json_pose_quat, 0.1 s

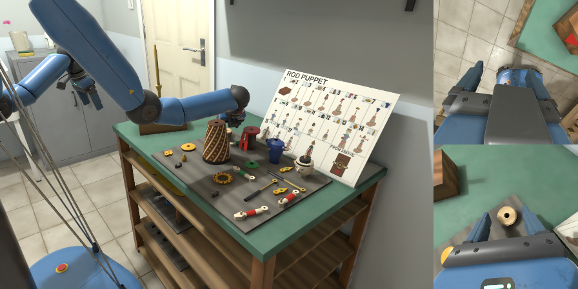R 647 -306 62, 49 49 -72, 71 -71 0, 68. L 425 232 107, 25 -3 -97, -9 -100 0, 94. Base. Camera -265 -873 520, 74 50 -45, 56 -83 0
{"right": {"position": [0.647, -0.306, 0.062], "rotation": [0.144, -0.857, -0.355, -0.344], "gripper": 0.068}, "left": {"position": [0.425, 0.232, 0.107], "rotation": [0.007, 0.991, -0.046, 0.125], "gripper": 0.094}, "base": [0.000, 0.000, 0.000]}

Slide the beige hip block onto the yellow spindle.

{"right": {"position": [0.648, -0.305, 0.058]}}
